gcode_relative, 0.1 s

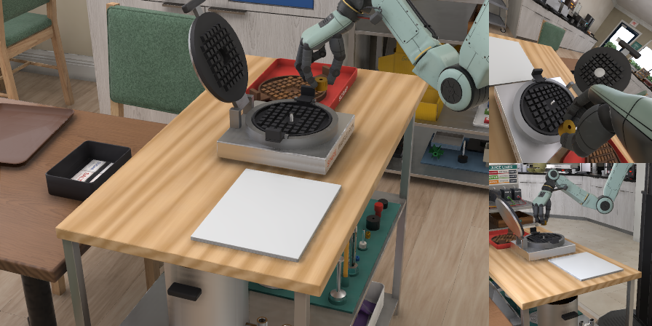R 582 -36 1009, -1 -1 -100, 74 67 -2, 22, tips 19 35 148, 31 76 150, 8 76 149, -14 51 68. Base. Camera -391 1532 1785, 54 -69 -48, -80 -60 -3

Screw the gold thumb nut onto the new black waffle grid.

G91 G1 X4.6 Y20.2 Z-0.4 A0.0 B0.0 C6.5 S6.9
